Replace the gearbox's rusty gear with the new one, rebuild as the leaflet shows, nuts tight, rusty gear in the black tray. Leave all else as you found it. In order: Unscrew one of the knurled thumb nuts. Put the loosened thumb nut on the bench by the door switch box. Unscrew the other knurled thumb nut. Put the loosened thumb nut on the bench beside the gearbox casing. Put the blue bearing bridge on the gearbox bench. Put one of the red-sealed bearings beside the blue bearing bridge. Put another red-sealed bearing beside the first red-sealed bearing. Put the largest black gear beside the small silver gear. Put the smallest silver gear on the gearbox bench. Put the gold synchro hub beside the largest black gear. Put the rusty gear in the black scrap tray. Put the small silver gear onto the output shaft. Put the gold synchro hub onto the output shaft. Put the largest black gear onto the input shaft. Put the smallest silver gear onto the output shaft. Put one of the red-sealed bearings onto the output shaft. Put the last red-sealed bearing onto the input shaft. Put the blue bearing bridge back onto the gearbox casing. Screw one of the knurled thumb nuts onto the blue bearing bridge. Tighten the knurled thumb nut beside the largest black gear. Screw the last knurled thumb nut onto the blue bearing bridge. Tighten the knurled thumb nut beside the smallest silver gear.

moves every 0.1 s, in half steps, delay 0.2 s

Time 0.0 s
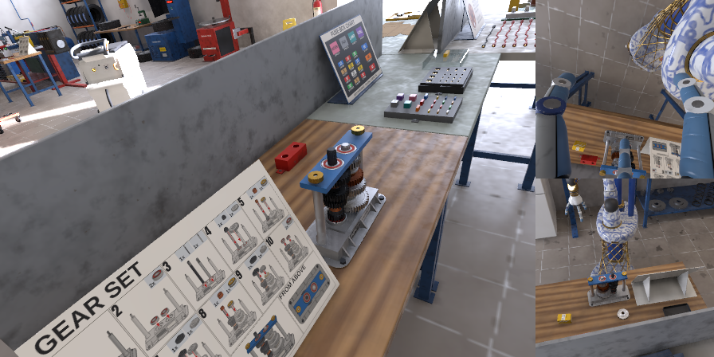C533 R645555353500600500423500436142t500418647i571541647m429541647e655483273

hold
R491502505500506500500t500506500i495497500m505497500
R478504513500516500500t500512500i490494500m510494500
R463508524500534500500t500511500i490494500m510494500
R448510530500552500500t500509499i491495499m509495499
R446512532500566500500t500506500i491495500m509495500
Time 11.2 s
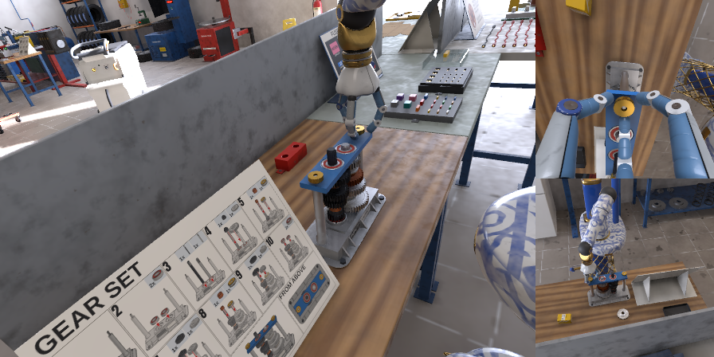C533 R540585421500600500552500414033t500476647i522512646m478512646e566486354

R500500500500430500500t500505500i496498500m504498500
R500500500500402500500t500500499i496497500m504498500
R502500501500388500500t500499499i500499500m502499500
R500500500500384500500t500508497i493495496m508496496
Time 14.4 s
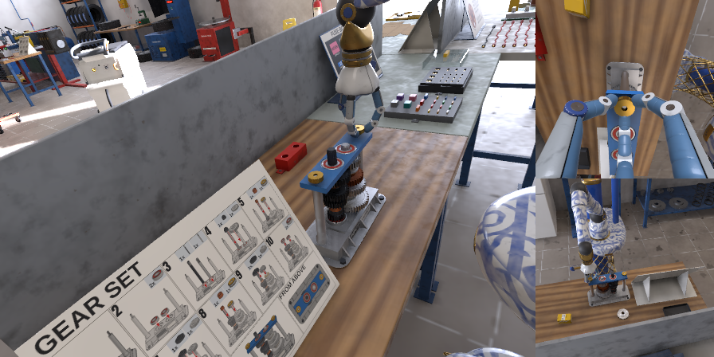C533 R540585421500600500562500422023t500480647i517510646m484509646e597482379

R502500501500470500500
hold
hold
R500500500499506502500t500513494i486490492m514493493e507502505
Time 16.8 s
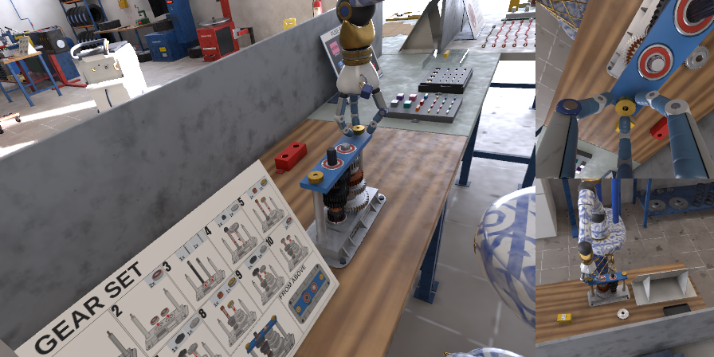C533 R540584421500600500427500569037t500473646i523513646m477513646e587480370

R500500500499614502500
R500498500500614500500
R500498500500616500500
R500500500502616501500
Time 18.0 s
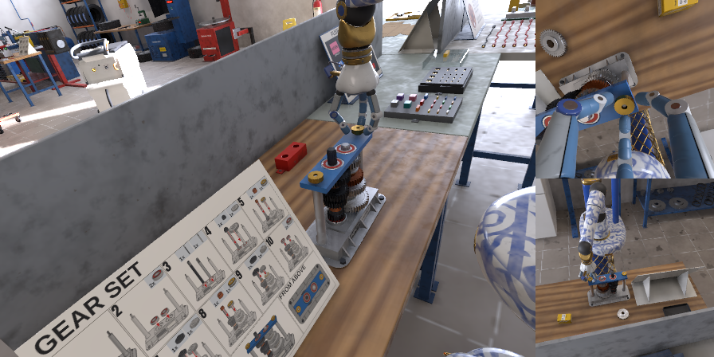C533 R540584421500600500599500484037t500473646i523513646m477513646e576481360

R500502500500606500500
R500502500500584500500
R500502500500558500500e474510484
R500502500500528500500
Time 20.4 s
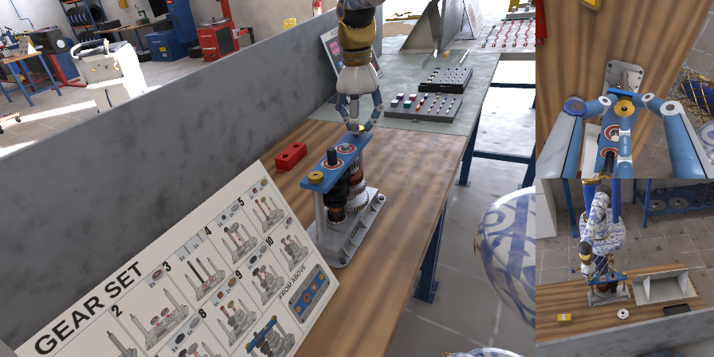C533 R540585422500600500574500432024t500480646i517510646m482510646e571483358

R500500500500386500500t500514493i483489490m516491490
R500500500500384500500t500516493i481488489m518490490
R501498498500382500500t500515493
R501498498500382500500
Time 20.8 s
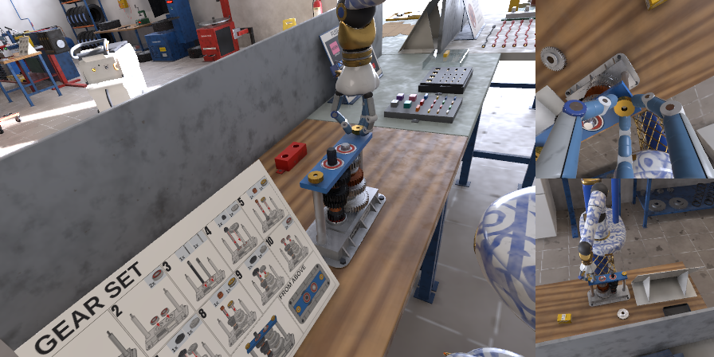C533 R540585422500600500598500518023t500480646i517510646m483510645e576482361

R501498498501382498500m517489490
R501498498501384498500
R501500498498384499500
R503500499498386499500
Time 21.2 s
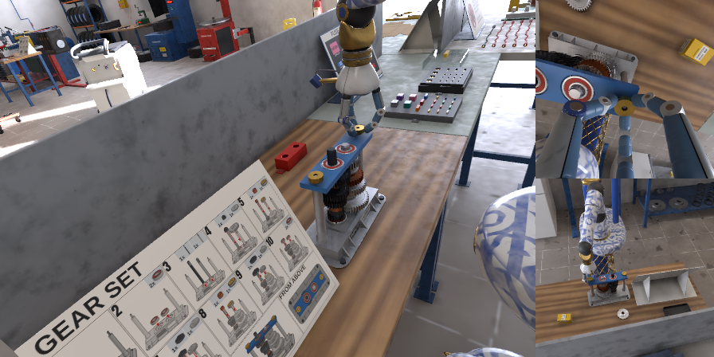C533 R540585422500600501559499581023t500480646i517510646m483510645e580481364

R501498498498384499500
R501498498500382500500
R503500499500382500500
R503500499500384500500
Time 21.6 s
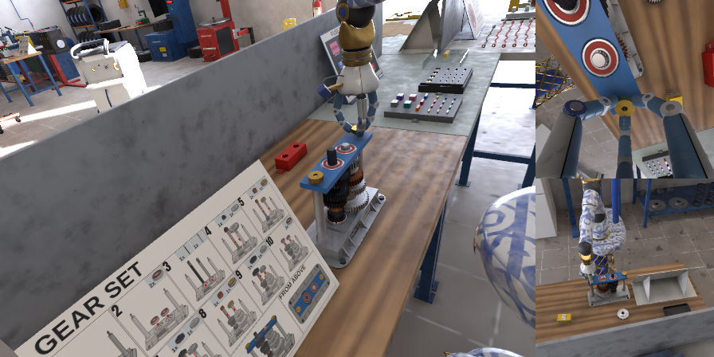C533 R540585422500600500478500598023t500480646i517510646m483510646e584480367

R503500499499384497500
R503500499499384497500
R503500499500384500500
R503500499500384500500
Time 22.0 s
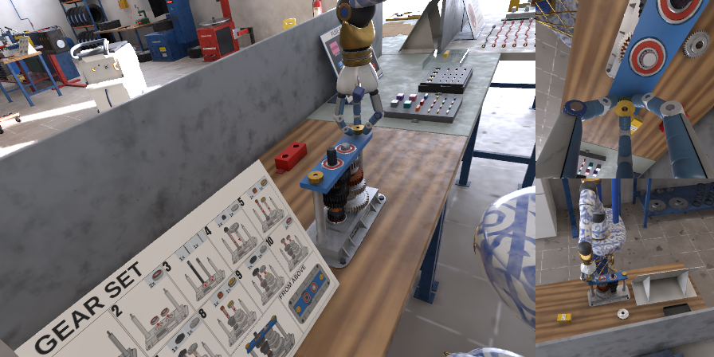C533 R540585422500600500412500548023t500480646i517510646m483510646e587480370

R500500500500384500500
R500500500501384498500
R502500501500382500500
R502500501500384500500
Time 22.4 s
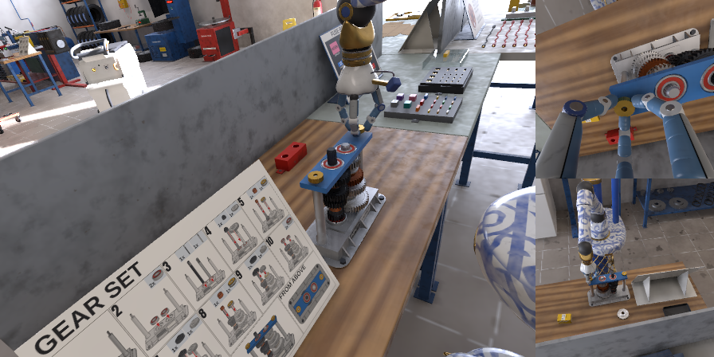C533 R540585421500600500406500465023t500480646i516510646m482510646e591481373

R500500500500384500500
R500500500500384500500
R500500500500384500500
R500500500500384500500
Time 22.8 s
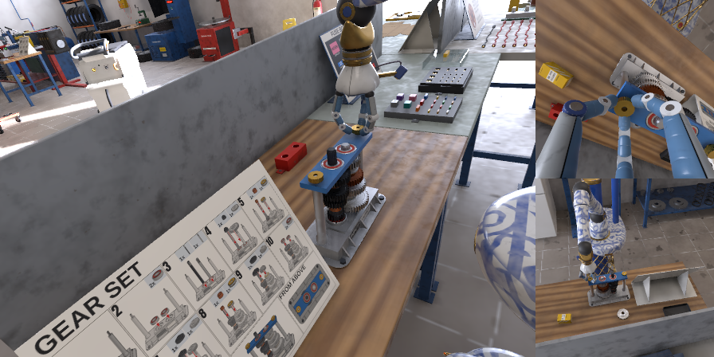C533 R540585422500600500464500407023t500480646i516510646m482510646e595481377

R500500500500382500500
R501500498500386500500
R501500498500390500500
R501500498500414500500e528514527
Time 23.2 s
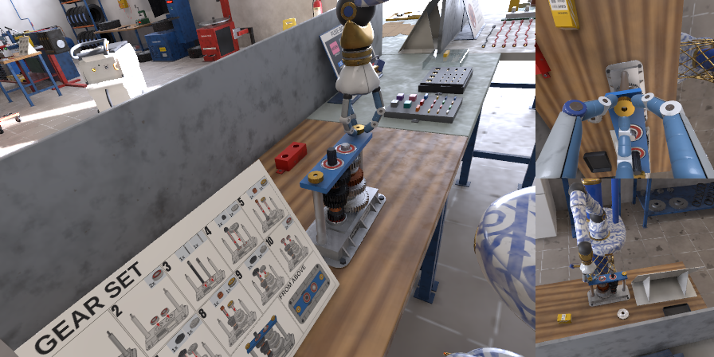C533 R540584422500600500546500411023t500480646i516510646m482510646e599483381

R499500497500440500500e530518530
R501500498500470500500
hold
Rt500513495i485490492m516492492
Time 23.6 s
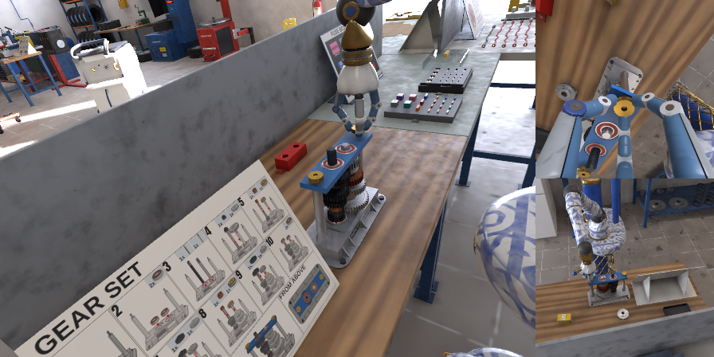C533 R540584422500600500581500442023t500480646i516509646m482510646e604485385

Rt500515493i483488490m517491490
Rt500512495i486491493m514493493
R498500499500506500500t500504498i495497498m505497498e504502506
R498498499500512500500t500499500i500501500m499500500e507504509
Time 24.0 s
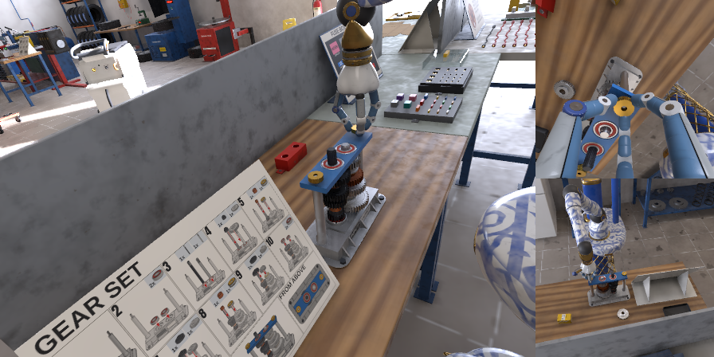C533 R540584422500600500581500442024t500479646i517509646m483510645e604485385

R500498500500526500500i500501500m498500500
R500498500499542502500t500498500i500501500m498500500
R500498500499570502500t500498500i501501500m498501500
R500498500500596500500t500497499i502502499m497501500
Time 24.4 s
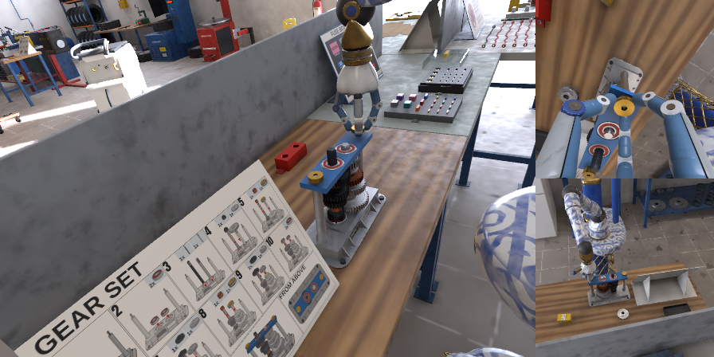C533 R540584422500600500569500428028t500477647i519510647m481511646e604485386

R500498500500610500500i502502499m498501500
R500498500500614500500t500499500i503502500
R502500501500618500500m499501500
R500498500500616500500t500499501m499501501
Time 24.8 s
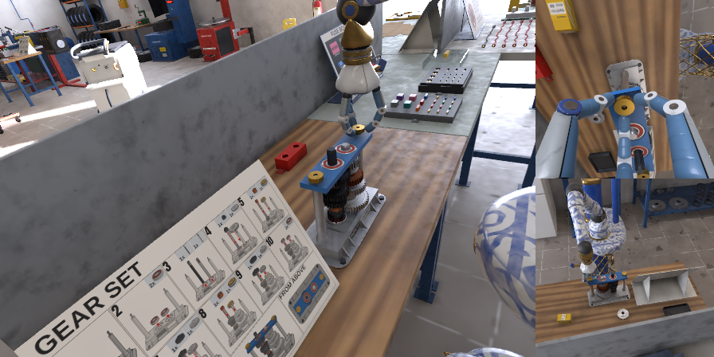C533 R540584421499600500500500400033t500475646i521512646m479512646e600483381

R500498500500616500500i501501500
R500498500500616500500
R500500500500614500500m499501500
R500500500500616500500
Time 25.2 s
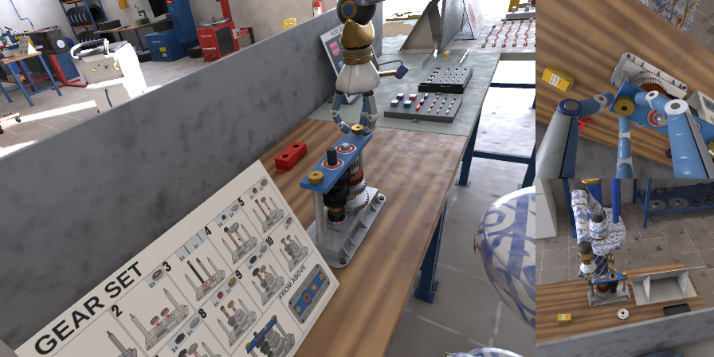C533 R540584421500600500425500434036t500474647i522513646m478513647e595481377

R500500500500614500500
R500498500500614500500
R500498500500616500500
R500500500500614500500
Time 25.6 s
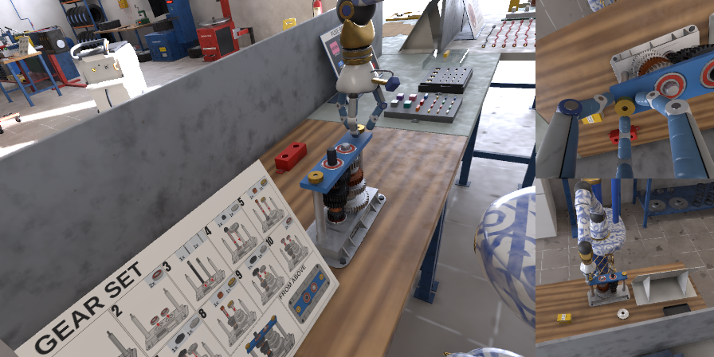C533 R540584421500600500401500513037t500474647i523513646m477514647e591480373

R500500500499616502500
R500500500499616502500
R500500500500616500500
R500500500500616500500
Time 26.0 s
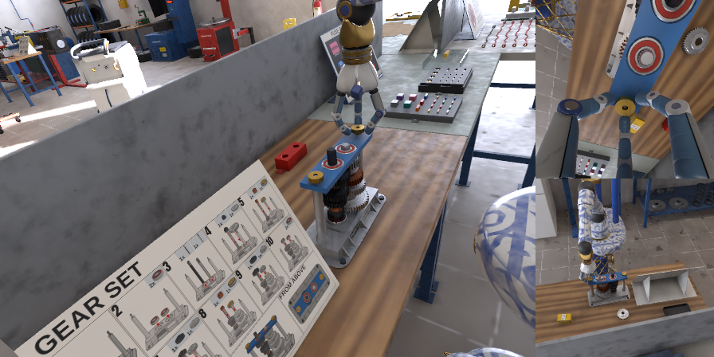C533 R540584421499600500444500583037t500474647i523513646m477514647e588480370

R500500500500616500500
R502498501500616500500
R500498500500616500500
R500500500502614501500
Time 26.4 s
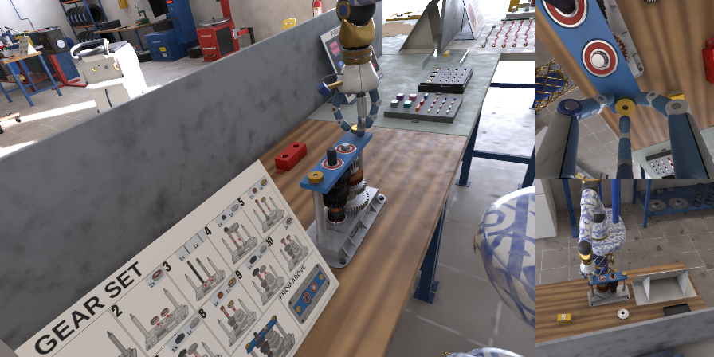C533 R540584422500600500525500597037t500474647i523513646m477514647e584480367

R500500500502614501500
R500500500500616500500e487502490
R500500500500616500500
R500500500500616500500
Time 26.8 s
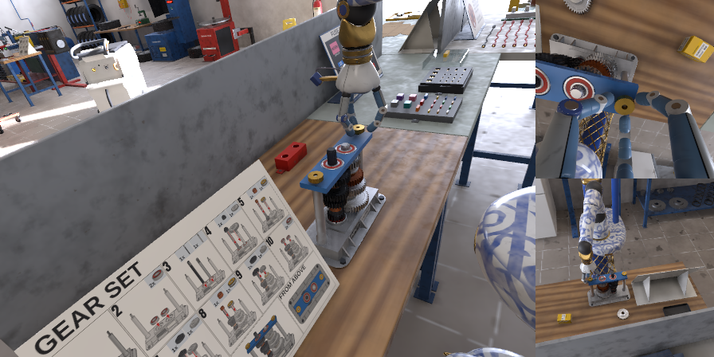C533 R540584422500600500589500546037t500474647i523513646m477514647e581480364

R501498498500616500500
R501498498500614500500
R500502500500612500500
R500504500500608500500
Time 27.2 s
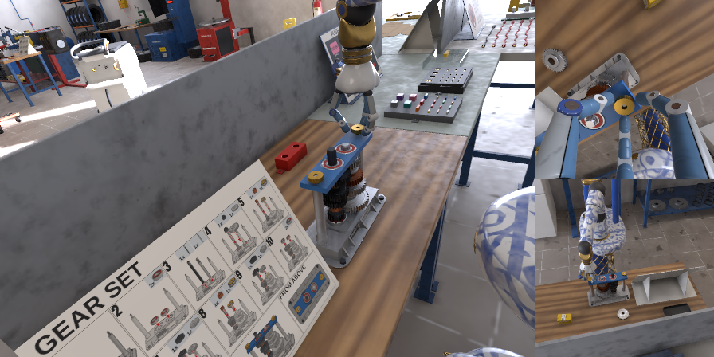C533 R540584421500600500593500464037t500474647i523513646m477514647e577481361

R500502500500584500500
R500500500500558500500e477508483
R500500500500528500500
R498500499501510498500
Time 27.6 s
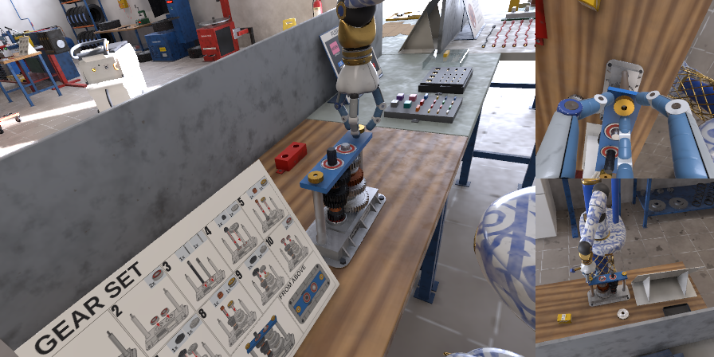C533 R540584421499600500554500416037t500474647i523513646m477514647e572483358

R502500501
hold
R500500500
hold
Rt500505500i496498500m504497500
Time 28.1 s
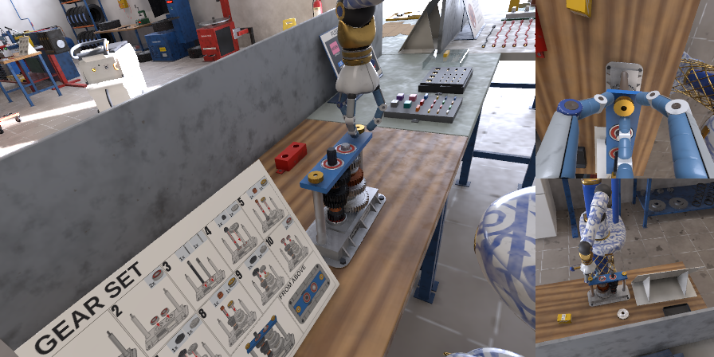C533 R540585421500600500550500413037t500474647i523513646m477514647e571483357

hold
Rt500505500i496498500m504497500
Rt500501500i496498500m505498500
Ri496498500m505498500
Ri499499500m500500499
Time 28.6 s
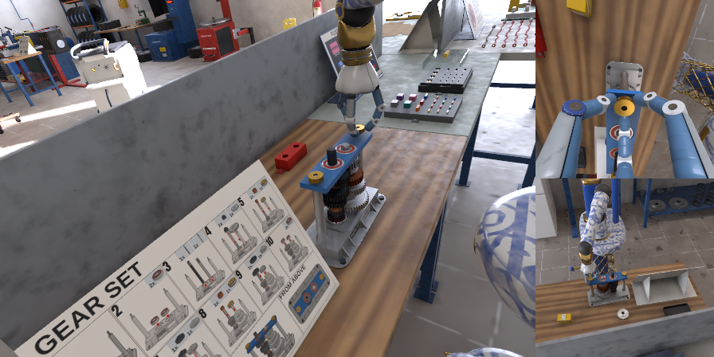C533 R540584421500600500550500414027t500477647i518511647m481511647e571483357

Rt500508497i493496497m508496496
Rt500514494i486492492m515491492
Rt500518491i480488488m521488488
Rt500514494i484490491m517490491
R500498500500490500500e497502497
R500498500500472500500e494502493
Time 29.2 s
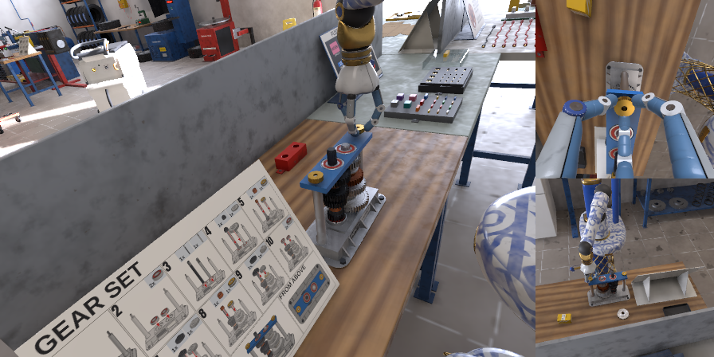C533 R540585422500600500550500414024t500480646i517510646m483510646e571483357

R500498500500444500500
R500500500500414500500
R500498500500394500500t500512495i486492493m515492493
R501498498500384500500t500514494i484490491m517490491
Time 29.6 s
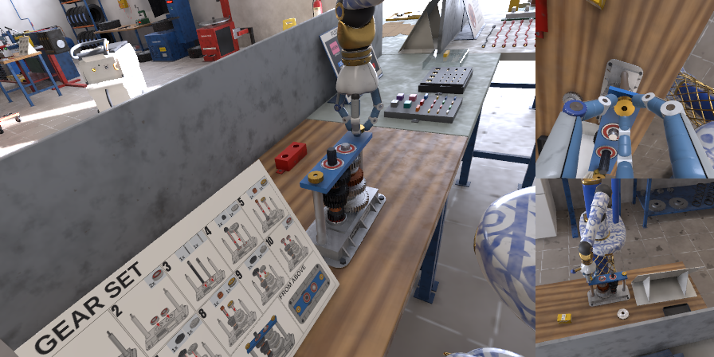C533 R540585422500600500579500439024t500480646i517510646m483510646e572483358

R500500500500382500500t500515493i482489490m518489490
R500500500500384500500t500516492i481489489m519489489
R501498498500384500500
R501500498498382499500
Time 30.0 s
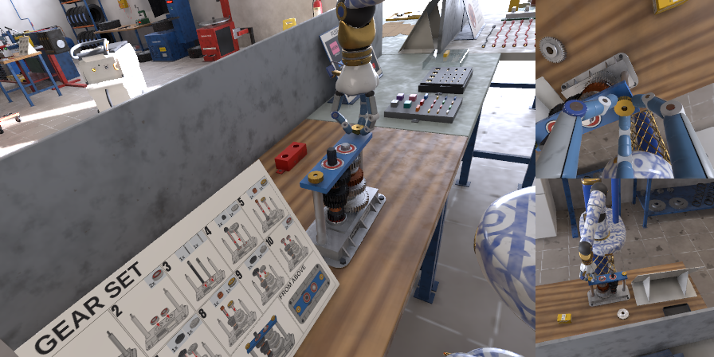C533 R540585422500600500598500518024t500480646i517510646m483510646e577481361

R501500498498384499500
R501498498500384500500
R503498499500382500500
R502500501500384500500
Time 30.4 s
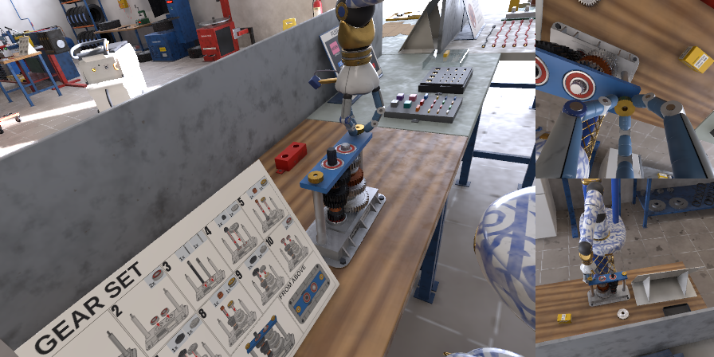C533 R540584422500600500551500586024t500480646i517510646m483510646e581480364

R500500500498384499500
R501500498498384499500
R501500498500384500500
R501500498500382500500
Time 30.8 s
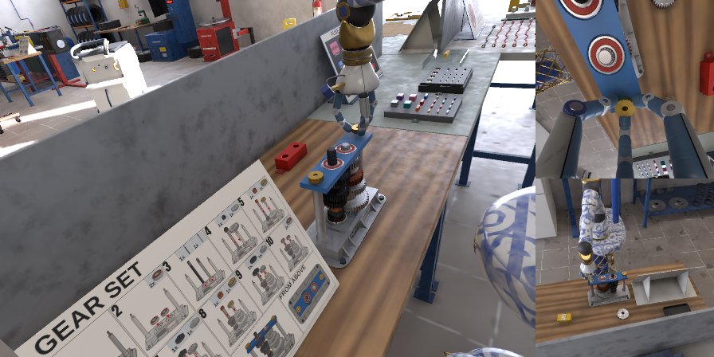C533 R540584422500600500469500595023t500480646i517510646m483510646e584480367

R500500500500382500500
R500500500498384499500
R501500498501384498500
R502500501501384498500
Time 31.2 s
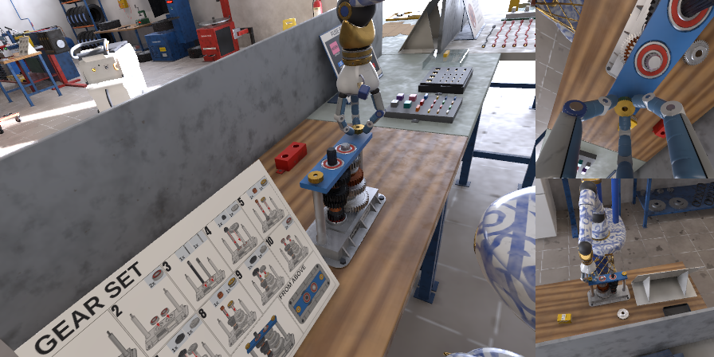C533 R540584422500600500408500538024t500480646i517511646m483510646e588480370

R500500500500384500500
R500500500498384499500
R501500498500384500500
R501500498500384500500
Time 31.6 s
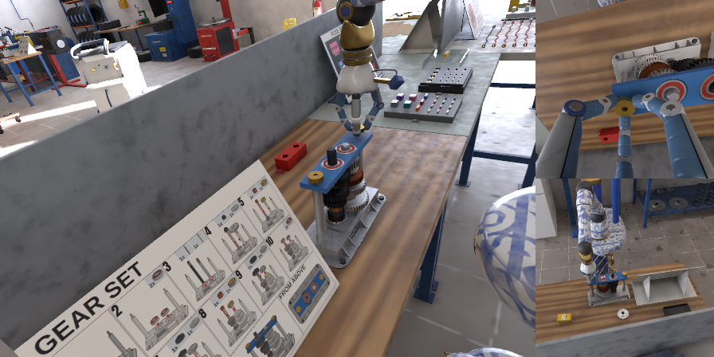C533 R540584422500600500411500455023t500480646i516511646m483510646e591481373

R501500498500384500500
R500500500500384500500
R500500500500384500500
R501500498501384498500e525510524
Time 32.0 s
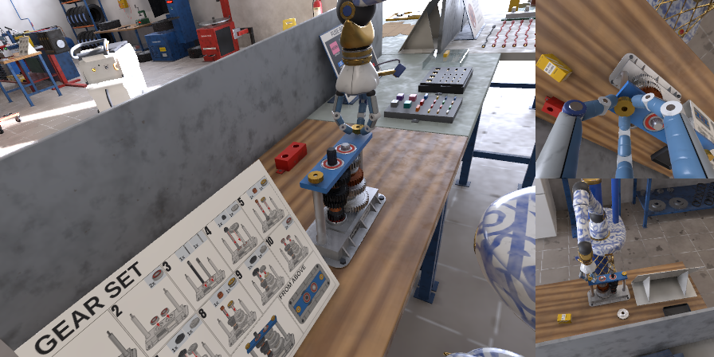C533 R540584422499600500474500403023t500480646i516510646m483510646e595481377

R501500498500384500500
R501500498500384500500
R501500498500400500500
R501500498500428500500e521510522
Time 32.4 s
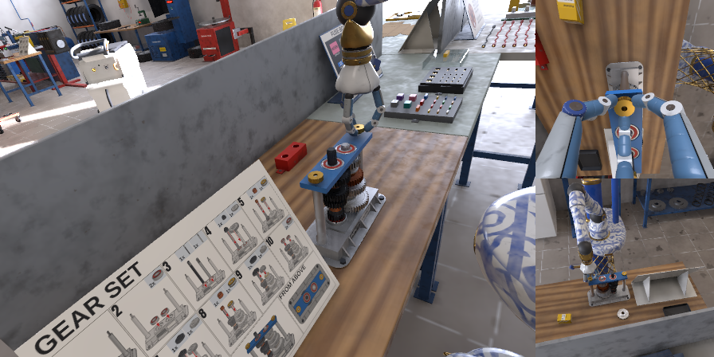C533 R540584422500600500555500417023t500480646i517510646m483510646e600483382

R501500498500458500500
R501500498500484500500
R501500498500496500500
hold
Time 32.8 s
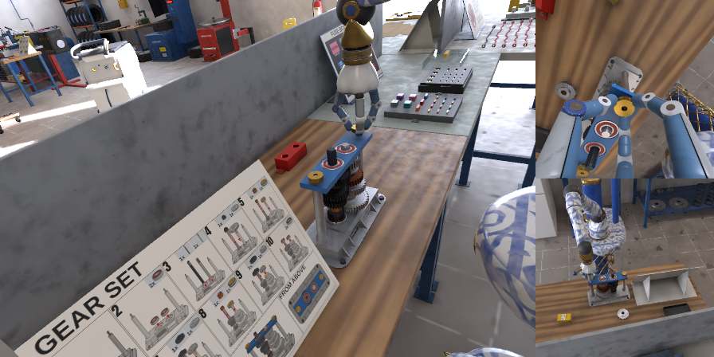C533 R540584422500600500581500442023t500480646i517510646m483510646e603485385

hold
R501500498500506500500t500508497i490494495m510494495e508506508
R501498498500512500500t500501500i499500500m501500500e509506510
R500498500500526500500t500499500i501501500m499500500
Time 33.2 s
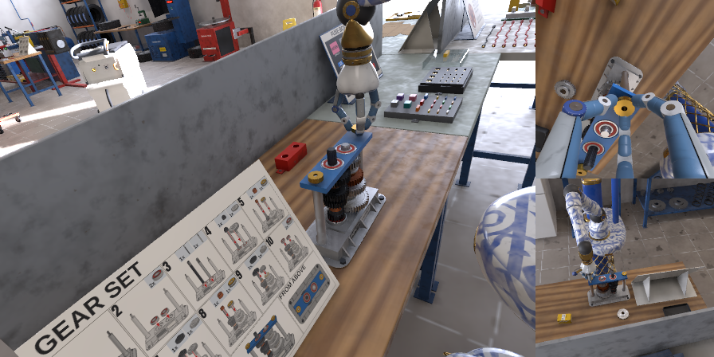C533 R540584422500600500581500441024t500480646i517510646m483510646e604485385

R500498500500544500500t500499499m498501500e498498499
R500498500500572500500t500498499i501501499
R500498500500598500500t500498500i502502500m498501500
R498498499500610500500t500498500m497501500
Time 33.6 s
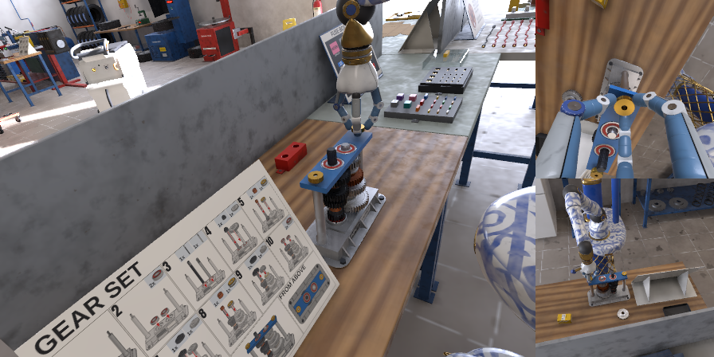C533 R540584422500600500558500418028t500477646i519511646m481511646e603485385

R500498500500614500500t500499500e473486471
R500500500499616502500t500499500i502501500m498501500
R500498500500616500500t500499500
R500498500500616500500i502501500m499501500
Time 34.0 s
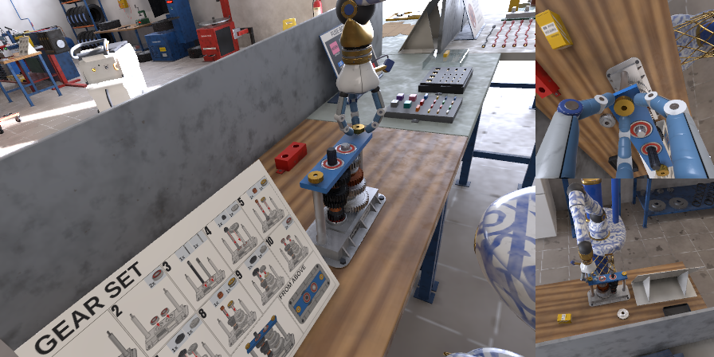C533 R540584422500600500479500402033t500475646i521512646m479512646e598482379

R500498500500616500500
R500500500500616500500t500499500
R500500500500616500500
R500500500500616500500
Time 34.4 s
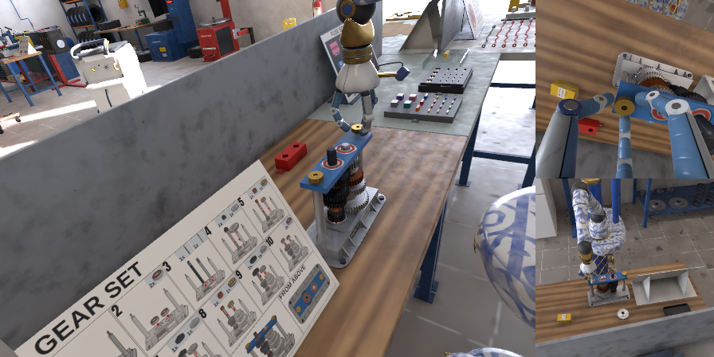C533 R540584421500600500413500451036t500474646i523513646m478513646e594481375

R500500500500614500500
R500500500500616500500
R500498500500614500500
R500498500500614500500
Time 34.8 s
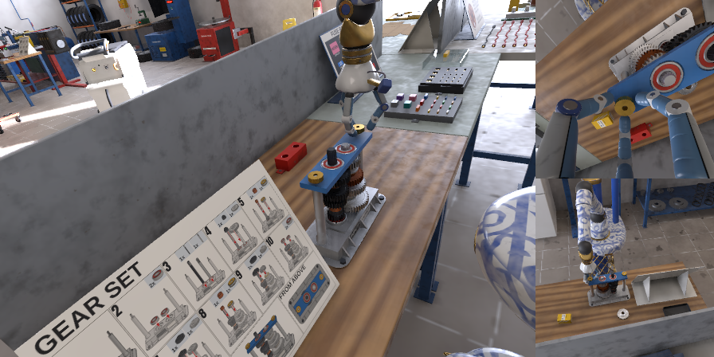C533 R540584422500600500406500534036t500474646i523513646m478513646e590480372

R500500500500614500500
R502500501500616500500
R502500501500616500500
R500498500502616501500
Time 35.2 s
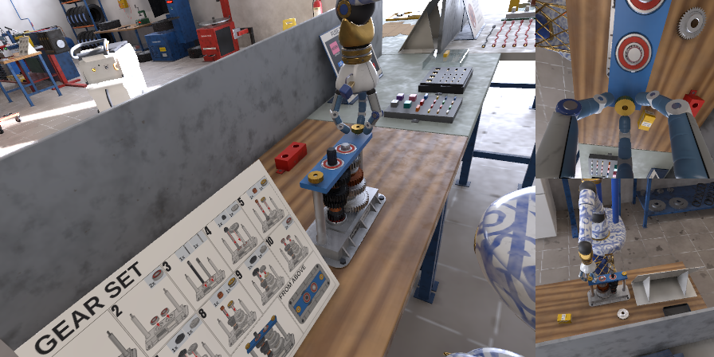C533 R540584422500600500462500593036t500474646i523513646m478513646e586480369

R500500500502614501500
R501500498500616500500
R500500500500616500500
R500498500500616500500e490502489
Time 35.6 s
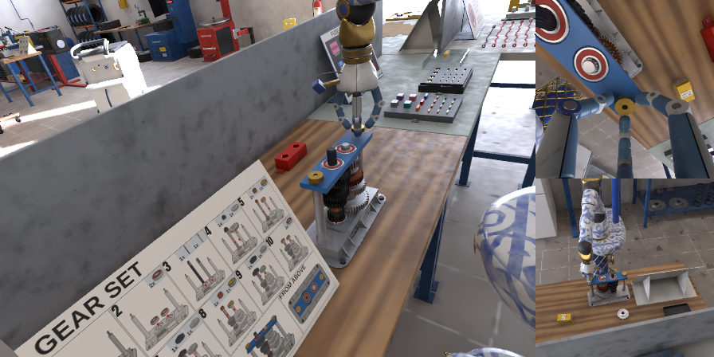C533 R540584421500600500544500590036t500474646i523513646m478513646e583480366

R500500500502614501500
R500500500502616501500
R500500500500616500500
R500498500500614500500
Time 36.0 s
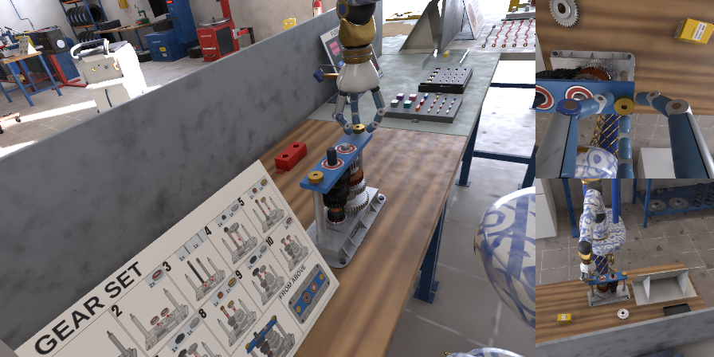C533 R540584422500600500597500525036t500474646i523513646m478513646e580481363

R500498500500614500500
R501500498502614501500
R500504500502610501500
R500504500500586500500
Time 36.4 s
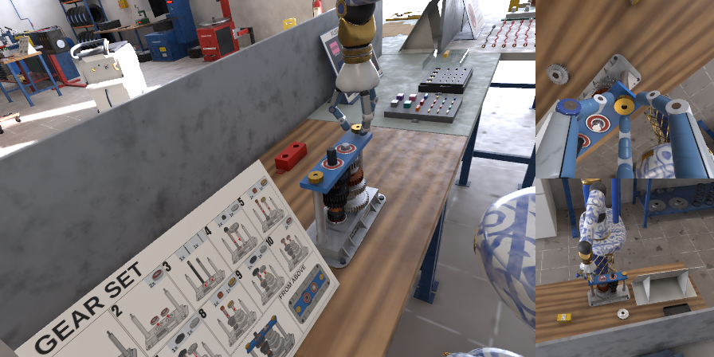C533 R540584421500600500584500445036t500474646i523513646m478513646e576481360

R500502500500556500500e476508485
R500500500500528500500
hold
hold
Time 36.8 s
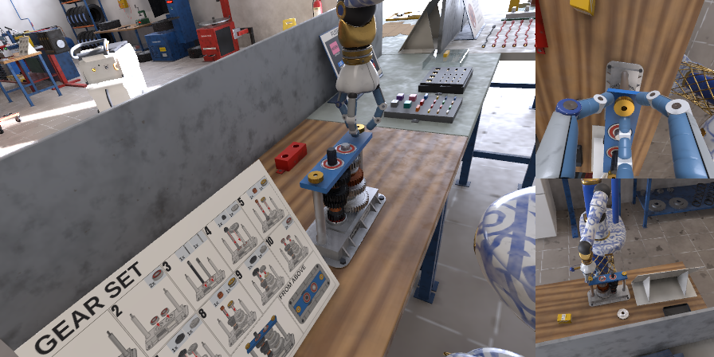C533 R540584421500600500551500414036t500474646i523513646m478513646e572483357

Rt500502500i499499500m502499500
Rt500504500i497498500m504498500
hold
Rt500504500i497498500m504498500
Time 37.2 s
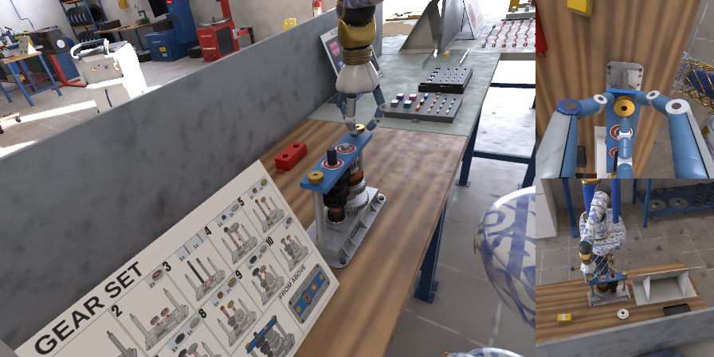C533 R540584421500600500550500414033t500475646i522513646m479512646e571483357

Rt500504500i497498500m504498500
Rt500499500i497498500m501499500
Ri496498500m499500500
Rt500504498i496498498m505496497
Rt500511496i489494494m513492494
hold
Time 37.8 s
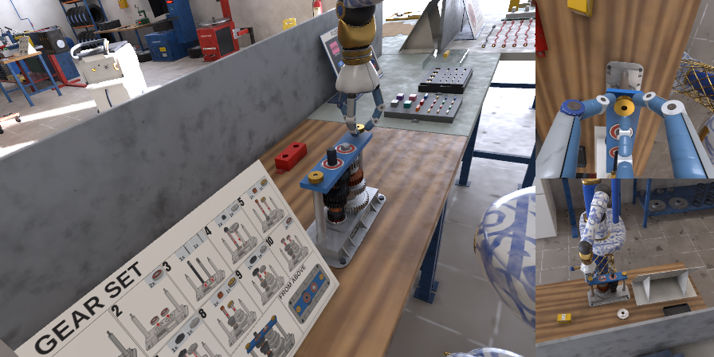C533 R540584421500600500551500414027t500478646i518510646m482511646e571483357

R500498500500498500500t500511496i488493494m514492494
R500498500500482500500t500511496i487493494m514491493e492504494
R500498500500460500500
R500500500500428500500i488492494
R502500501500402500500i488491493m514493493
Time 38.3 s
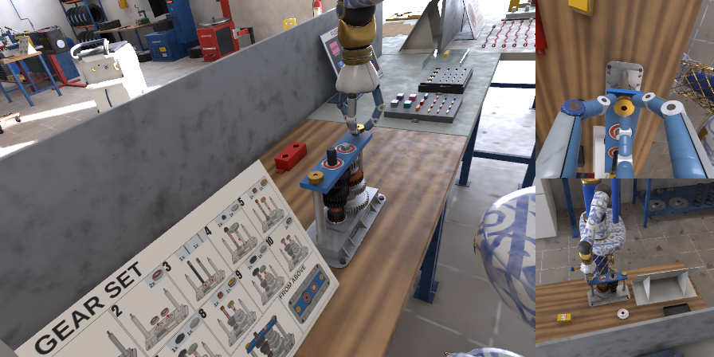C533 R540584421500600500558500419025t500479646i517511646m483510646e571483357

R500500500500388500500t500512495i486489492m516493492
R500500500500384500500t500514494i485489491m519492490
R500498500500386500500t500516493i482488490m520491489
R500500500500384500500
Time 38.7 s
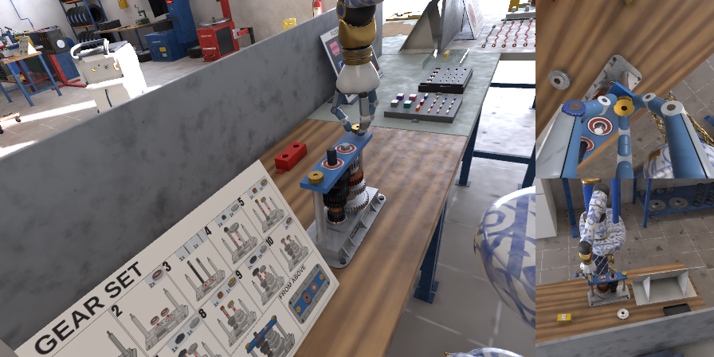C533 R540584422500600500599500487024t500479646i517510646m483509646e575482360

R500500500500382500500i482487489
R500498500501382498500m520490489
R500500500501384498500
R501500498498384499500
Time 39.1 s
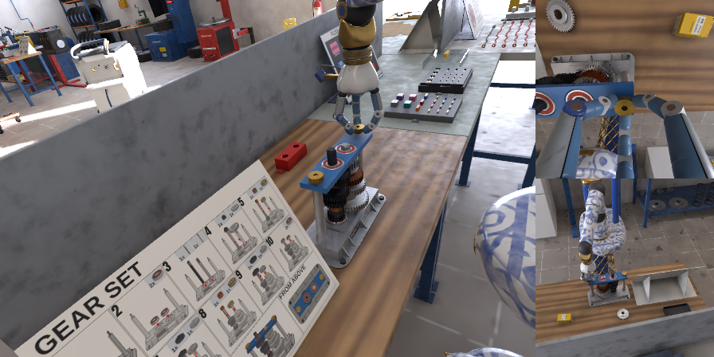C533 R540584422500600500575500566024t500480646i517510646m483510646e579481363

R501500498498384499500
R500500500500384500500
R501500498500384500500
R501500498500384500500
